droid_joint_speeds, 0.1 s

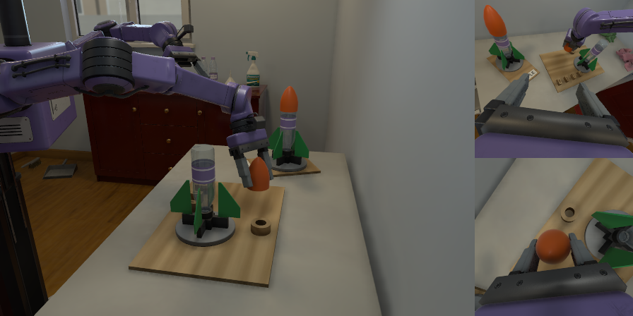R joints 107 29 54 74 -66 -90 -46, 642 -285 105, 19 -38 -90, -90 -44 0, 58. L joints 125 59 68 118 103 43 -10, 516 81 310, 41 -68 -61, -81 -58 10, 94. Torso joints 745. Base. Camera 437 -1103 486, 17 92 -36, 98 -18 0

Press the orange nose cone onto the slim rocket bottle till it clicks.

[0.39, 0.15, 0.10, 0.14, 0.34, -0.40, -0.11, 0.49, 0.01, -0.01, 0.00, 0.00, -0.01, 0.00, 0.01, 0.00, -0.001, 0.000, 0.000, 0.00]
